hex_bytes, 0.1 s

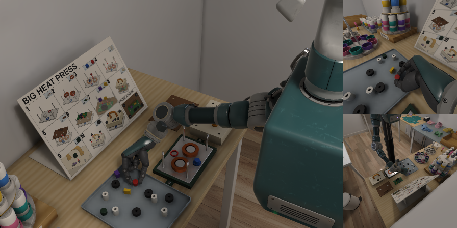R -120 999 819, 1 77 -64, -100 -1 -4, 5, tips 15 32 124, 16 59 125, 7 45 63, -10 43 56, -22 42 51. Base. Camera 1024, -1 66 75, 100 1 0

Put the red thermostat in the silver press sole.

7F67FE808800800800FFF800800800800800800800800800800800800800800800800800800
